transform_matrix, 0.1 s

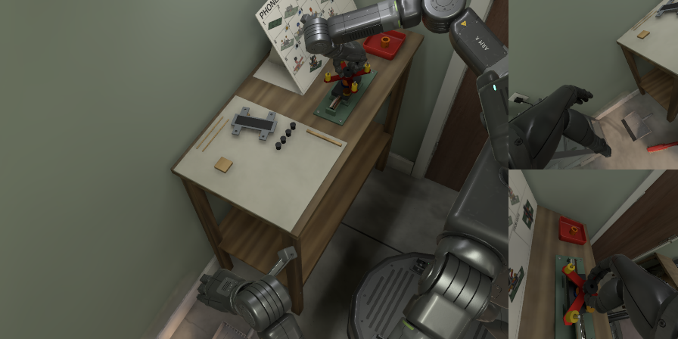R 532 -318 922, -2 -3 -100, -52 -85 4, 26, tips 13 26 124, 23 68 125, 6 67 125, -10 43 56, -22 41 51. L 396 429 987, 0 0 -100, -100 0 0, 96, tips 15 12 123, 21 -106 124, 4 -106 125, -13 -107 122, -28 -104 102. Base. Camera 114 592 1926, 38 -40 -84, -82 -57 -10
right matrix: 0.851 -0.525 -0.021 0.532 -0.525 -0.850 -0.034 -0.318 0.000 0.040 -0.999 0.922; gripper: 0.026; thumb: 0.013 0.026 0.124; index: 0.023 0.068 0.125; middle: 0.006 0.067 0.125; ring: -0.010 0.043 0.056; little: -0.022 0.041 0.051
left matrix: 0.000 -1.000 -0.002 0.396 -1.000 0.000 -0.002 0.429 0.002 0.002 -1.000 0.987; gripper: 0.096; thumb: 0.015 0.012 0.123; index: 0.021 -0.106 0.124; middle: 0.004 -0.106 0.125; ring: -0.013 -0.107 0.122; little: -0.028 -0.104 0.102
base: 0.000 0.000 0.000

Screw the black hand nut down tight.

right matrix: 0.976 -0.219 -0.010 0.533 -0.219 -0.975 -0.040 -0.319 -0.001 0.041 -0.999 0.922; gripper: 0.030; thumb: 0.013 0.025 0.124; index: 0.023 0.069 0.125; middle: 0.006 0.068 0.125; little: -0.021 0.040 0.051
left matrix: 0.000 -1.000 -0.002 0.396 -1.000 0.000 -0.001 0.429 0.001 0.002 -1.000 0.987
